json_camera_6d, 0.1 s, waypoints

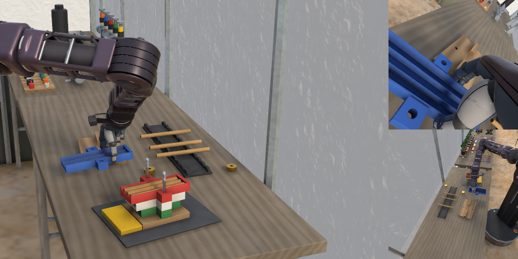R -218 63 1529, -2 93 36, -40 -33 85, 52, tips 12 9 104, 20 74 105, 6 74 105, -8 33 49, -18 33 45. Base. Camera 676, 2 -94 -35
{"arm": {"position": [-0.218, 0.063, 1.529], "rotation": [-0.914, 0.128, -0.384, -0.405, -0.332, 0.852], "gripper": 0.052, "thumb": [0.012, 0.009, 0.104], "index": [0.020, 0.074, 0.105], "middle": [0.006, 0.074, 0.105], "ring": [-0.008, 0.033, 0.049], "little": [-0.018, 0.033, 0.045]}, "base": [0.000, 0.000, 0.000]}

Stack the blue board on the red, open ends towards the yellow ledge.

{"arm": {"position": [-0.195, 0.003, 1.482], "rotation": [-0.914, 0.126, -0.386, -0.406, -0.332, 0.852], "gripper": 0.038, "thumb": [0.015, 0.040, 0.097], "index": [0.019, 0.056, 0.104], "middle": [0.005, 0.059, 0.102], "ring": [-0.008, 0.034, 0.048], "little": [-0.018, 0.034, 0.043]}, "base": [0.000, 0.000, 0.000]}
